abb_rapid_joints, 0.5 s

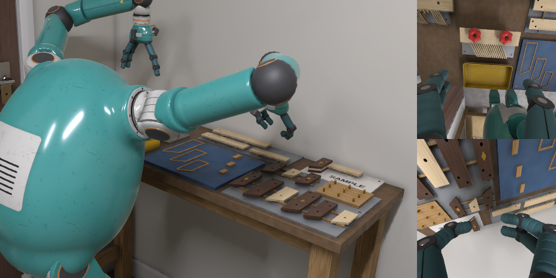R joints 70 120 -40 129 105 -58 -39, 434 -349 149, 42 12 -90, 15 97 20, 44, tips 0 -31 129, 12 30 130, -12 30 130. L joints 123 74 -65 106 -65 106 -25, 439 198 238, 0 0 -100, 0 -100 0, 126, tips 0 75 145, 12 -74 147, -12 -74 147. Torso joints 416. Base. Camera -848 -1065 640, 75 56 -34, 61 -79 5
T_ROB_R: MoveAbsJ [70.3,120.2,-39.9,129.4,105.3,-58.3,-38.8], vmax, fine, tool0;
T_ROB_R: g_MoveTo 44.4;
T_ROB_R: Set_thumb [0.0,-31.4,129.4];
T_ROB_R: Set_index [11.5,30.2,130.2];
T_ROB_R: Set_middle [-11.5,30.2,130.2];
T_ROB_L: MoveAbsJ [122.8,74.0,-65.4,106.3,-64.9,106.2,-24.9], vmax, fine, tool0;
T_ROB_L: g_MoveTo 126.1;
T_ROB_L: Set_thumb [0.0,75.1,145.4];
T_ROB_L: Set_index [11.5,-74.0,146.6];
T_ROB_L: Set_middle [-11.5,-74.0,146.6];
Set_torso [415.7];
Set_base [0.0,0.0,0.0];

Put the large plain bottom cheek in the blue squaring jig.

T_ROB_R: MoveAbsJ [68.4,116.6,-38.4,127.0,110.6,-77.4,-48.1], vmax, fine, tool0;
T_ROB_R: g_MoveTo 44.7;
T_ROB_R: Set_thumb [0.0,-32.1,128.8];
T_ROB_R: Set_index [11.5,30.4,130.3];
T_ROB_R: Set_middle [-11.5,30.4,130.3];
T_ROB_L: MoveAbsJ [122.7,74.0,-65.5,106.2,-64.9,106.2,-25.0], vmax, fine, tool0;
Set_base [0.0,-0.1,0.0];
